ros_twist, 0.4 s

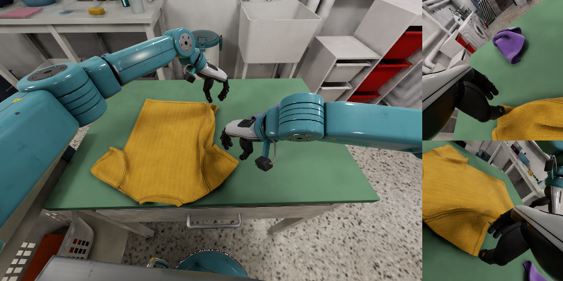R 442 -36 881, 0 -1 -100, 66 75 -1, 38, tips 15 20 124, 21 73 125, 4 74 125. L 660 38 893, -1 -1 -100, -46 89 0, 26, tips 15 -27 124, 21 -67 125, 4 -67 125. Base. Head 6 53. Camera 176 7 1272, 60 6 -80, 10 -100 0

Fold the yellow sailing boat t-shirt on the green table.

right_twist: {linear: {x: 0.002, y: 0.002, z: -0.028}, angular: {x: 0.00, y: 0.00, z: 0.00}}
right_gripper: {position: 0.038}
right_thumb: {thumb_x: 0.000, thumb_y: 0.000, thumb_z: 0.000}
right_index: {index_x: 0.000, index_y: 0.000, index_z: 0.000}
right_middle: {middle_x: 0.000, middle_y: 0.000, middle_z: 0.000}
left_twist: {linear: {x: 0.031, y: -0.010, z: -0.027}, angular: {x: 0.00, y: 0.00, z: 0.00}}
left_gripper: {position: 0.026}
left_thumb: {thumb_x: 0.000, thumb_y: 0.000, thumb_z: 0.000}
left_index: {index_x: 0.000, index_y: 0.000, index_z: 0.000}
left_middle: {middle_x: 0.000, middle_y: 0.000, middle_z: 0.000}
cmd_vel: {linear: {x: 0.000, y: 0.000}, angular: {z: 0.000}}
head: {pan: 0.00, tilt: 0.00}
